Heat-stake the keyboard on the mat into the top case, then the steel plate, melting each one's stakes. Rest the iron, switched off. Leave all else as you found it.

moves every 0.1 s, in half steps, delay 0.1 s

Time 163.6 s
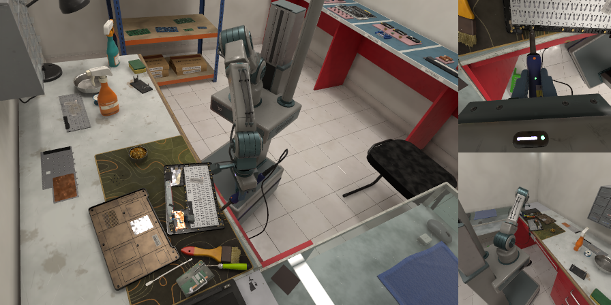C545 R535693391506600502467500594021e520601472

R502504493
R500502500
R500502500
R500502500
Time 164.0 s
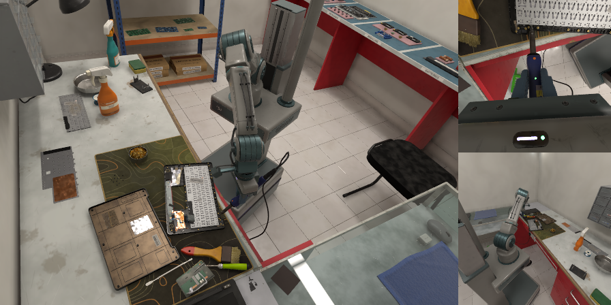C545 R535694390506600502467500594021e520602471

hold
hold
hold
hold
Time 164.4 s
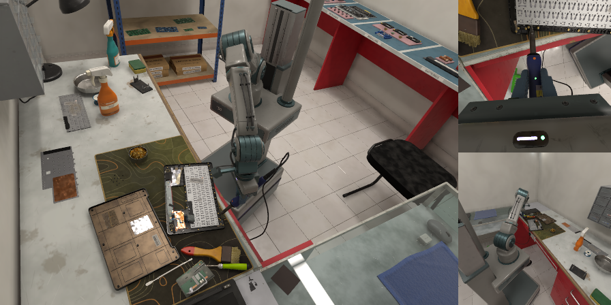C545 R535694390506600502467500594021e520603471

hold
hold
hold
hold
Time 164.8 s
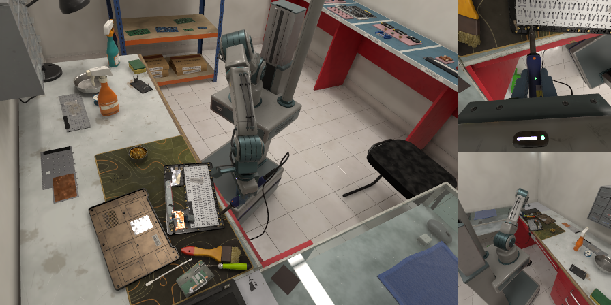C545 R535694390506600502467500594021e520603471

hold
hold
hold
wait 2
R500500500
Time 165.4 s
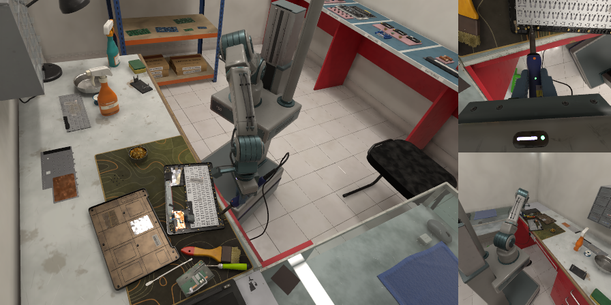C545 R535694390506600502467500594021e520603471

hold
R500502500
hold
hold
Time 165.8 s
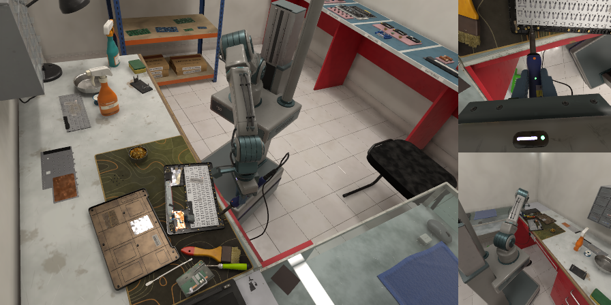C545 R535694390505600502467500594021e520603471

hold
hold
hold
hold
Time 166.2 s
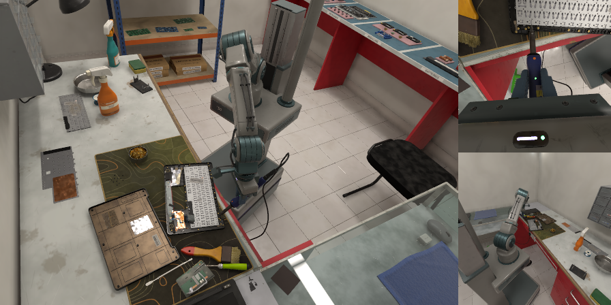C545 R535694390505600502467500594021e520603471

hold
hold
hold
hold
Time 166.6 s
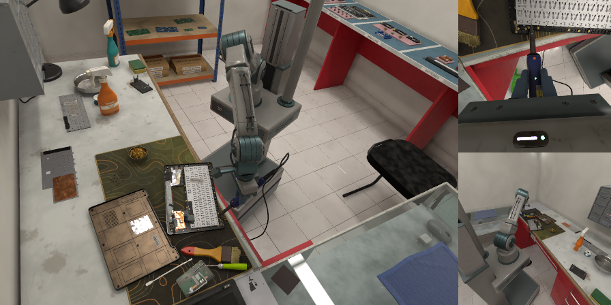C545 R535694390505600502467500594021e520603471

hold
hold
hold
hold
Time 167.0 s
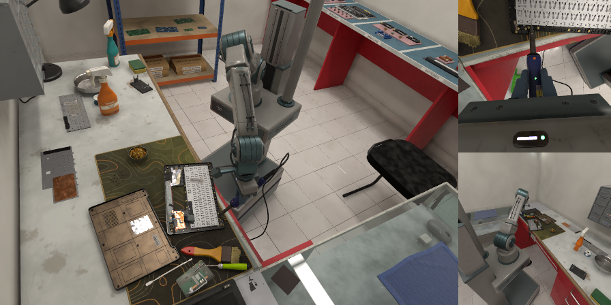C545 R535694390505600502467500594021e520603471

R501498502
R501494502
R499490498
R501492486
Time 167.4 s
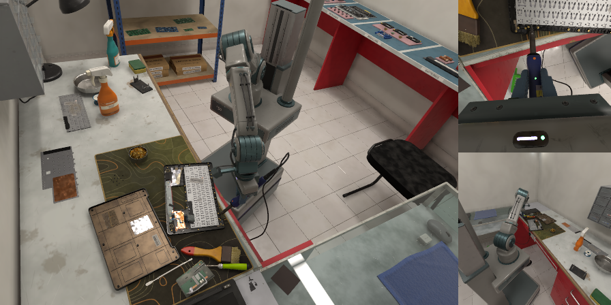C545 R535694390506600502467500594021e520602471

R505496475
R505502481
R502502493
R500502500
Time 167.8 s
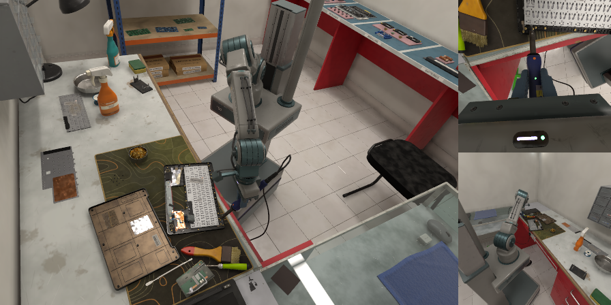C545 R536693386506600502467500594021e521605469

R501504502
hold
R498500501
hold
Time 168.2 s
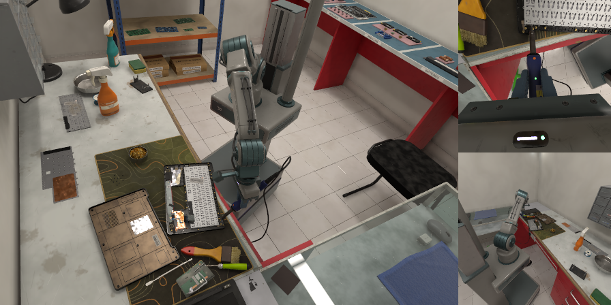C545 R536694386505600502467500594021e522606469

hold
hold
hold
hold
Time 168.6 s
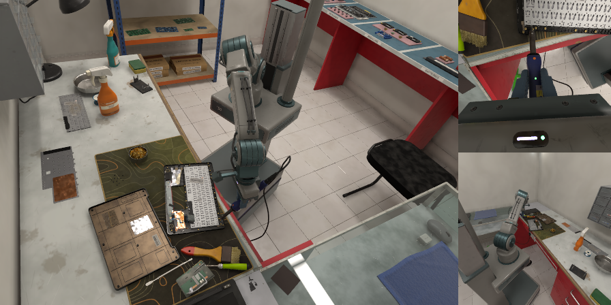C545 R536694386506600502467500594021e521606469

hold
hold
hold
hold
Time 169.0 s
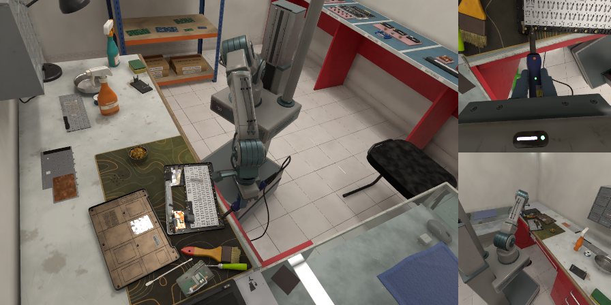C545 R536694386506600502467500594021e521606469

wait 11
R501500502
R501502502
hold
hold
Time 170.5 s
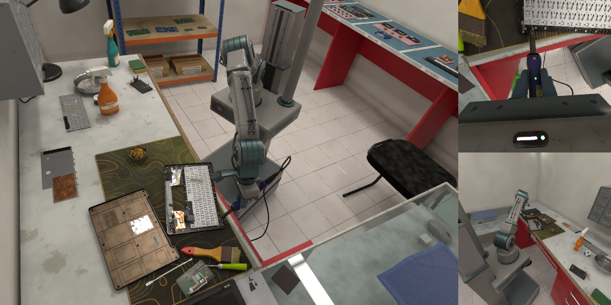C545 R536694387505600501467500594021e522605469

hold
hold
hold
hold
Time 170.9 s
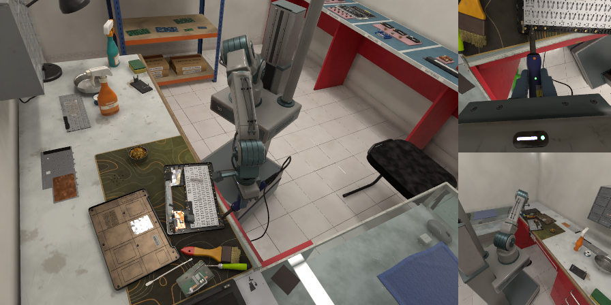C545 R536694387505600502467500594021e522606469

hold
hold
hold
hold
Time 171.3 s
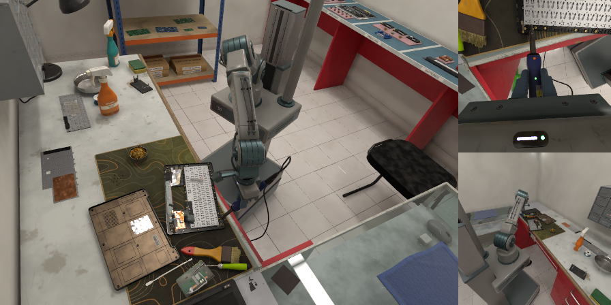C545 R536694387505600502467500594021e521606469

hold
hold
hold
hold
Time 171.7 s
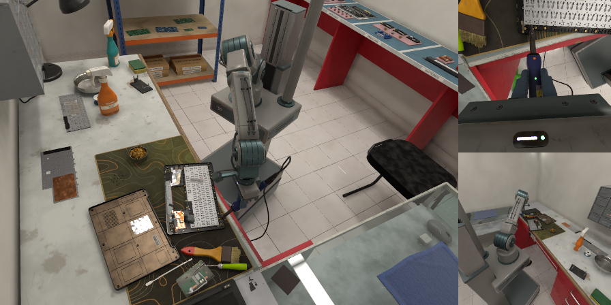C545 R536694387505600502467500594021e521606469

hold
hold
hold
hold
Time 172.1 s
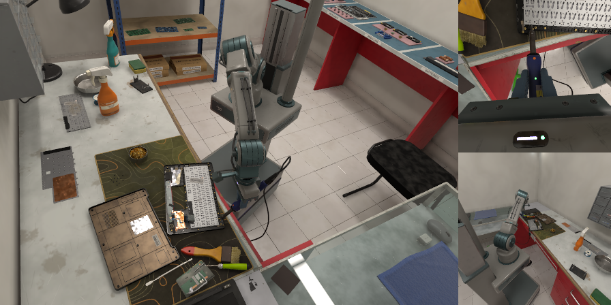C545 R536694387505600502467500594021e521606469

hold
hold
hold
hold
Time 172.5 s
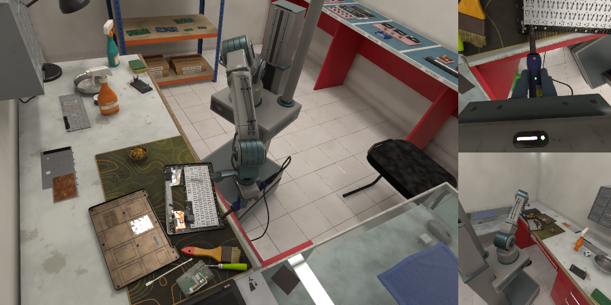C545 R536694387505600502467500594021e521606469

hold
R500498500
R500494500
R500490497
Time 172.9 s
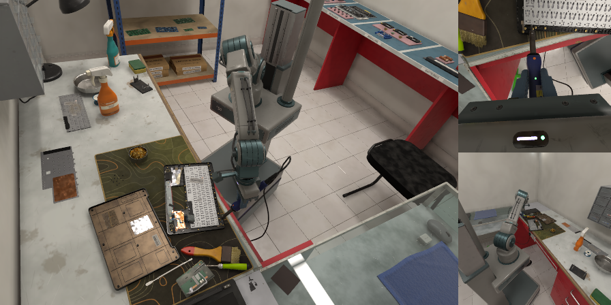C545 R536694386506600502467500594021e521606469

R503492487
R505498478
R503502482
R502502493
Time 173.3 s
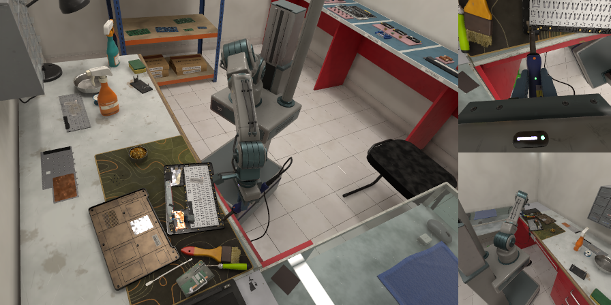C545 R536693383506600502467500594021e523609466

R500502500
R500502500
hold
hold
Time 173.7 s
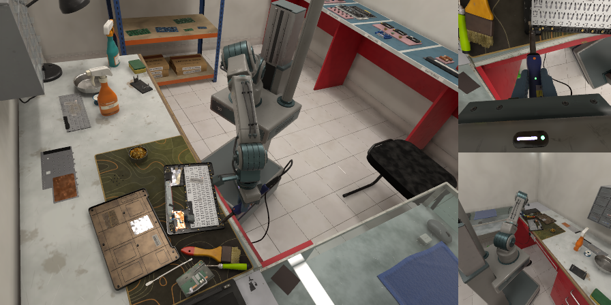C545 R536694383505600502467500594021e523609466

hold
hold
hold
hold
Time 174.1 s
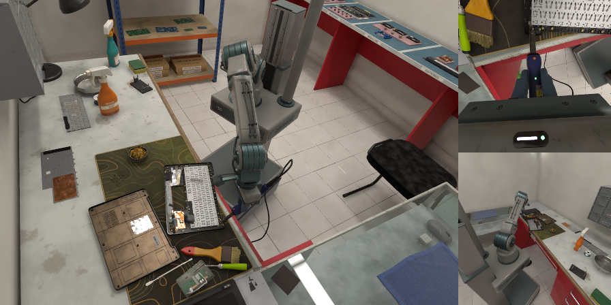C545 R536694383506600502467500594021e523609466

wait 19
R500500503
hold
hold
R500500500
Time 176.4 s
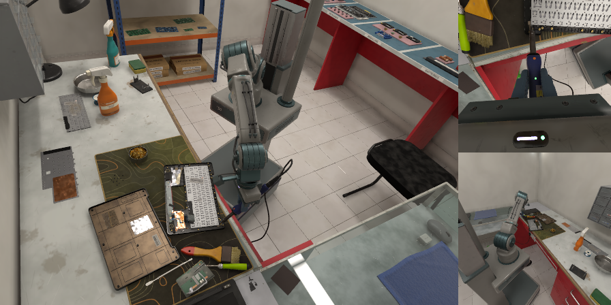C545 R536694383506600502467500594021e523609466

hold
hold
hold
hold
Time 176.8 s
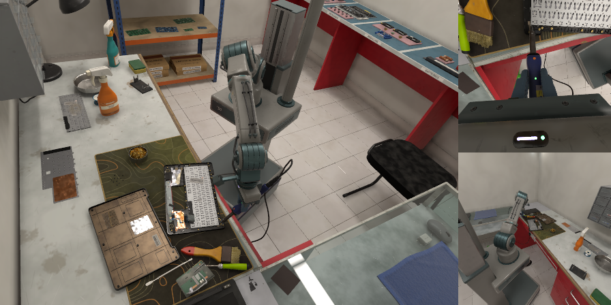C545 R536694383505600502467500594021e523609466

hold
hold
hold
hold
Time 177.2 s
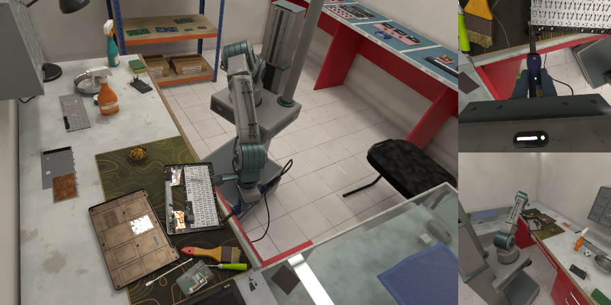C545 R536694383506600502467500594021e523609466

hold
hold
hold
hold
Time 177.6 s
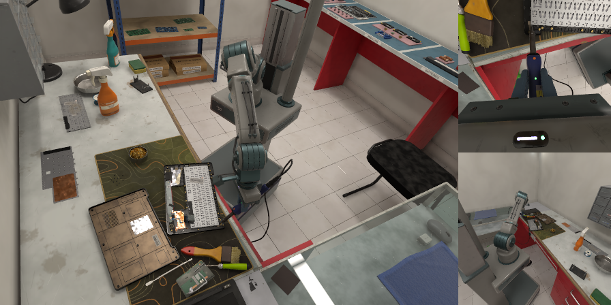C545 R536694383506600502467500594021e523609466

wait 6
R500500500
hold
hold
hold
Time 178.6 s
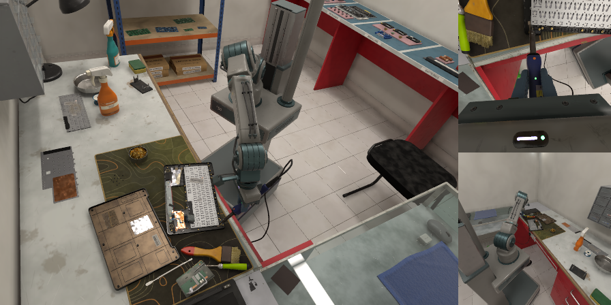C545 R536694383505600502467500594021e523609466

hold
hold
hold
hold
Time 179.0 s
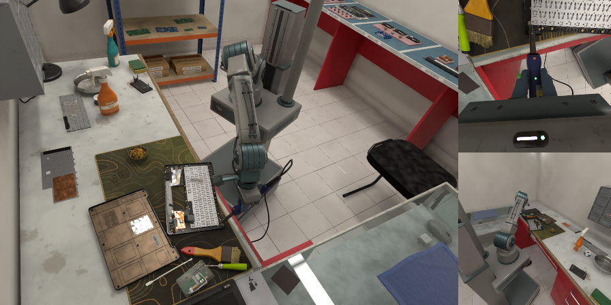C545 R536694383505600502467500594021e523609466

hold
hold
hold
hold
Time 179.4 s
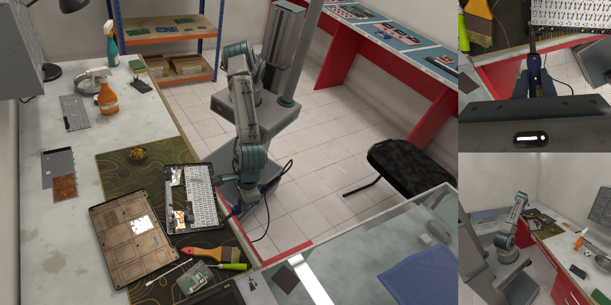C545 R536694383506600502467500594021e523609466

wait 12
R500494500
R497490500
R474492493
R453496487
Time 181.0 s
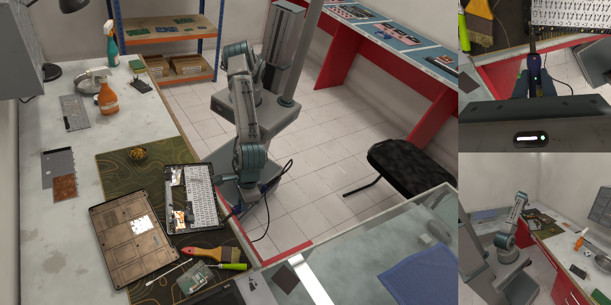C545 R536693383506600502467500594021e523609466

R462502492
R486504499
hold
R500502500
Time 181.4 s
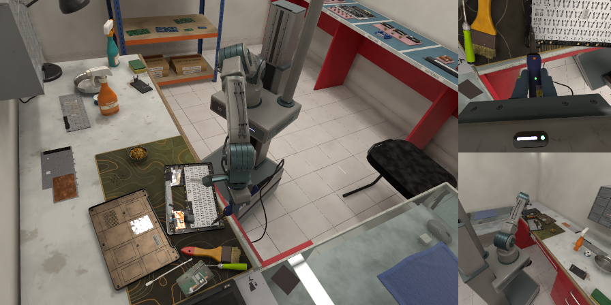C545 R529694381506600502467500594021e520611466

R500502500
hold
hold
hold
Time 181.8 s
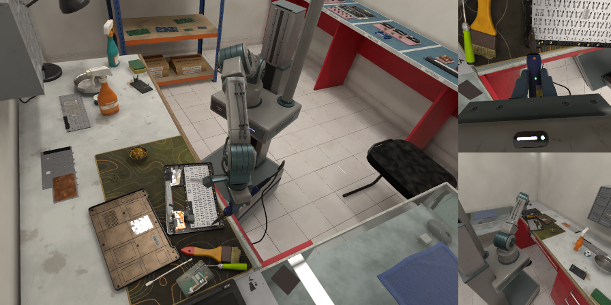C545 R530694381505600502467500594021e520611465

hold
hold
hold
hold
